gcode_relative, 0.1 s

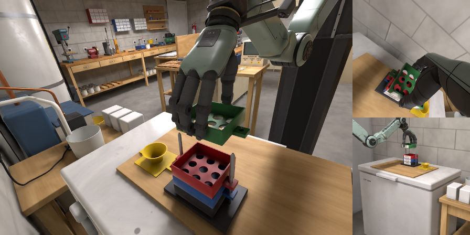R 755 -218 215, -1 1 -100, 99 -14 -1, 99, tips 20 -1 148, 27 117 151, 5 117 150, -16 117 146. Camera 1037 -111 373, -72 -51 -46, -53 84 -10

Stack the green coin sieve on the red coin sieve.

G91 G1 X8.6 Y-1.3 Z-3.4 A0.0 B0.0 C0.0 S84.4
